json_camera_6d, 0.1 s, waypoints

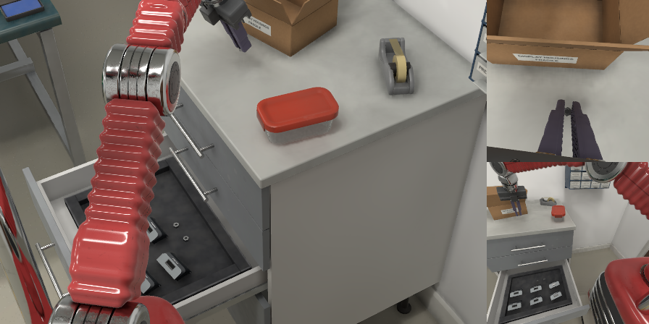R -3 -267 1713, 31 46 83, 65 53 -54, 11. Camera 1506, -3 -70 -71
{"arm": {"position": [-0.003, -0.267, 1.713], "rotation": [0.691, -0.710, 0.139, 0.654, 0.531, -0.540], "gripper": 0.011}}

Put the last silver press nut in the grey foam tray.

{"arm": {"position": [-0.045, -0.255, 1.697], "rotation": [0.696, -0.706, 0.134, 0.646, 0.533, -0.546], "gripper": 0.000}}
